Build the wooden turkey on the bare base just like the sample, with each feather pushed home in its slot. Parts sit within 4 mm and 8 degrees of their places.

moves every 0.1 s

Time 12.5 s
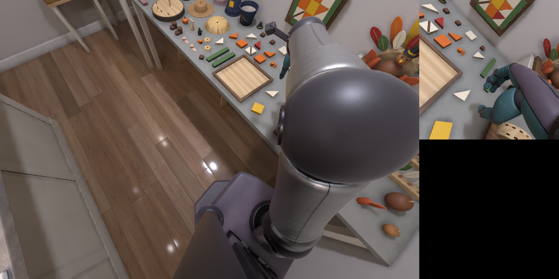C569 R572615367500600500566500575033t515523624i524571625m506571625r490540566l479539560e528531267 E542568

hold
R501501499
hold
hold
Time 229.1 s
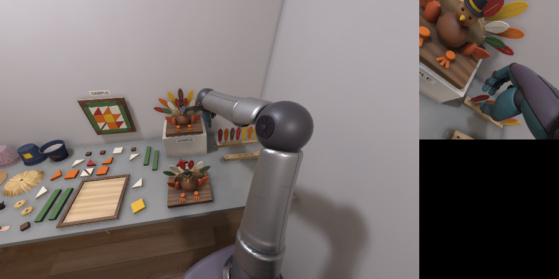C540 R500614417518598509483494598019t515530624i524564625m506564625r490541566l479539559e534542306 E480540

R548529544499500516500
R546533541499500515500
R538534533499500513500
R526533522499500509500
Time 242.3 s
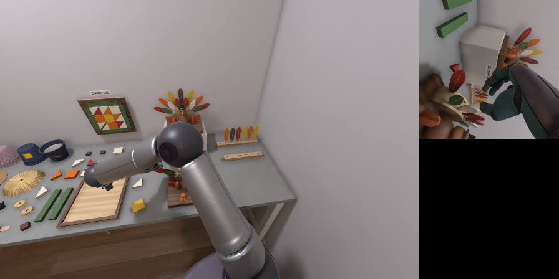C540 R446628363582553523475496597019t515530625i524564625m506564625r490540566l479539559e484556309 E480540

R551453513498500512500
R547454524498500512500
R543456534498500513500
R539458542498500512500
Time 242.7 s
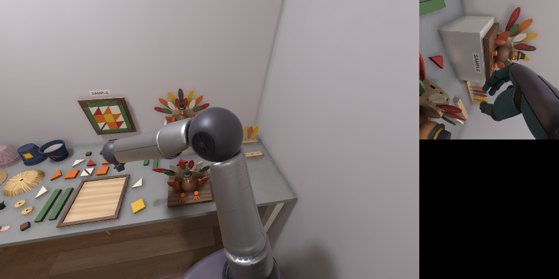C540 R460614371574564522476495597019t515530625i524564625m506564625r490540566l479539559e502543302 E480540

R537460547498500512500
R535461549498500512500
R534463548499500512500
R529468541499500510500e521496499
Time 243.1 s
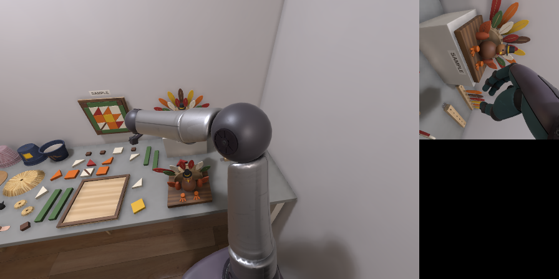C540 R470603386565574520477494597019t515530625i524564625m506564625r490540566l479539559e512539298 E480540

R523475532500500508500
R515484519
hold
R504496503
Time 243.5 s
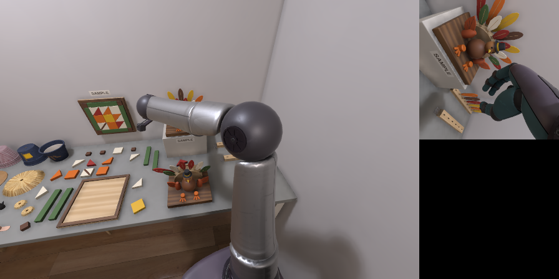C540 R474598392561577520477493597019t515530625i524564625m506564625r490540566l479539559e516539298 E480540

hold
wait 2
R502500500
R506501502498501501500
R513502506496504502500
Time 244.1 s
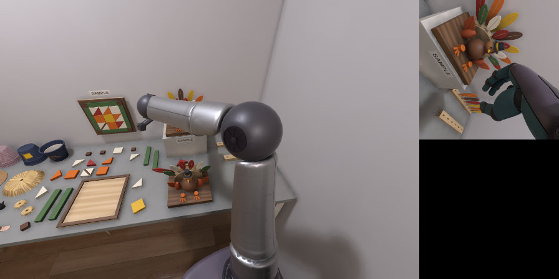C540 R475598393561577520477493597019t515530625i524564625m506564625r490540566l479539559e517539298 E480540

R522503513492507504500
R532505519489510507500e502505512
R540505524487511510500e503506514
R548505528485512512500e504508516
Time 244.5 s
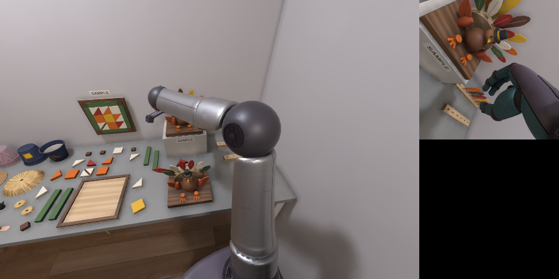C540 R483600398557582506486503599019t515530625i524564625m506564625r490540566l479539559e517540302 E480540

R554502532485512515500e507510520
R558499535486512518500e509511523
R561495538489511521500e512512525
R563489540492508523500e513514525
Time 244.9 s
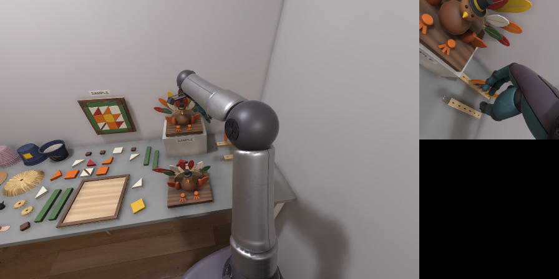C540 R497601406544589487497516599019t515530625i524564625m506564625r490540566l479539559e520543308 E480540

R564482541496505523500e515515525
R563476541501502523500e517516525
R562470539505500521500e518516524
R559467537509498518500e519516522
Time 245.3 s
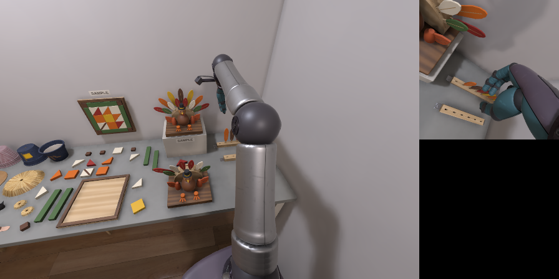C540 R520596423516597481497520598019t515530625i524564625m506564625r490540566l479539559e527549319 E480540

R556464533512496515500e519516520
R550463528514494512500e518515517
R544464523514493509500e517514514
R536467518513493506500e515512512
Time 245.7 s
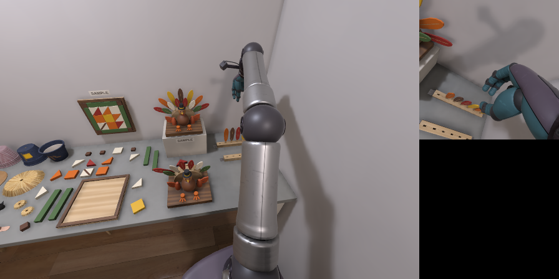C540 R537585434502600494490506599019t515530625i524564625m506564625r490540566l479539559e533554324 E480540

R529472513512494503500e513510510
R521478509509495502500e510508507
R513486505507497501500e506505504
R507492502e503503502
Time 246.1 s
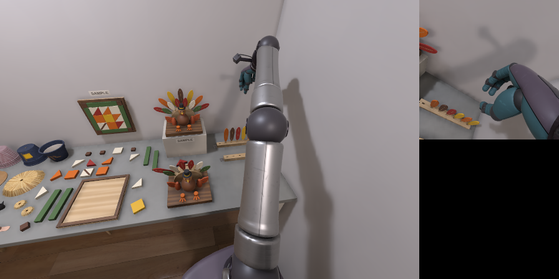C540 R544577438499600505484495599019t515530625i524564625m506564625r490540566l479539559e536557327 E480540

Re501501501
hold
hold
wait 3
R499499498
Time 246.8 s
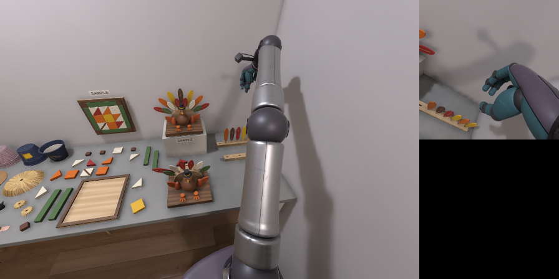C540 R545576439499600507483493598019t515530625i524564625m506564625r490540566l479539559e536557327 E480540

hold
R498499498
R499499498
hold
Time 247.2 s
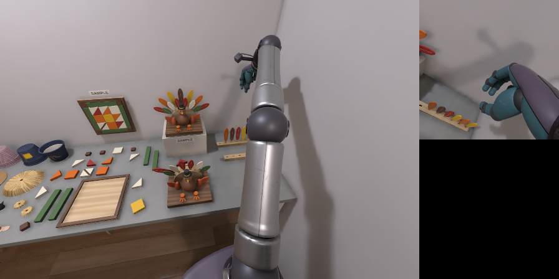C540 R545576439499600507483493598019t515530625i524564625m506564625r490540566l479539559e536556327 E480540

hold
R500510498
R500523498
R500541498
R500554499
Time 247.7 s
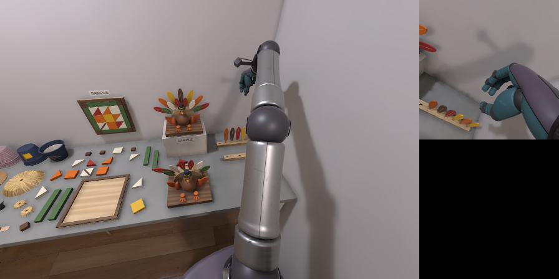C540 R545582438499600507483493598019t515530625i524564625m506564625r490540566l479539559e535554324 E480540

R500564499
R500569499
R500570498
R500570498
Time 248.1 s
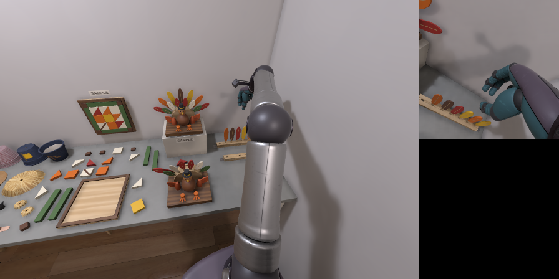C540 R545603439499600507483493598019t515530625i524564625m506564625r490540566l479539559e535552322 E480540

R501569498
R501565498
R500555498
R500542499
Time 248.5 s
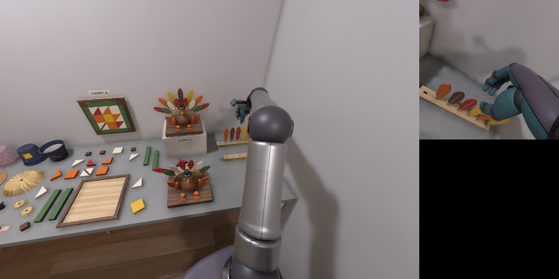C540 R545624438499600507483493598019t515530625i524564625m506564625r490540566l479539559e536554324 E480540

R500526499500499500500
hold
hold
hold
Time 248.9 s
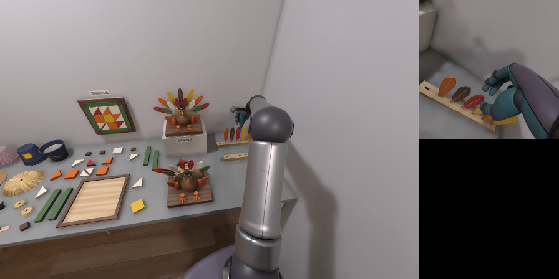C540 R545631438499600507483493598019t515530625i524564625m506564625r490540566l479539559e538555325 E480540

hold
R499505501500501500500
R499511502
R499519502
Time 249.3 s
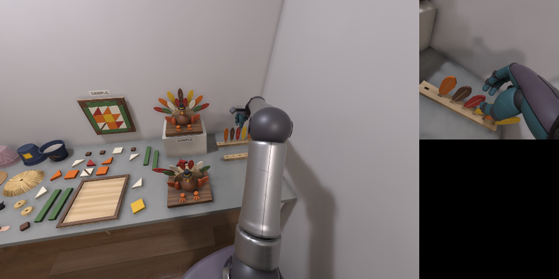C540 R545633439499600507483493598019t515530625i524564625m506564625r490540566l479539559e537556326 E480540

R499523501
R500523500
R500521499
R500515499
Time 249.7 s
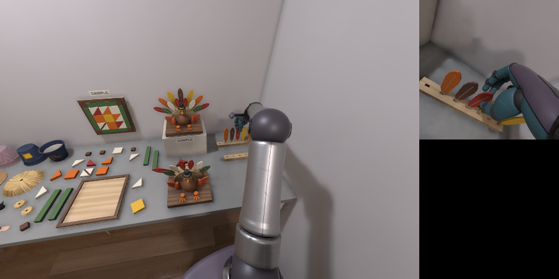C540 R545641439499600507483493598019t515530625i524564625m506564625r490540566l479539559e538558328 E480540

hold
hold
hold
Rt500506500i500496500m500495500
hold
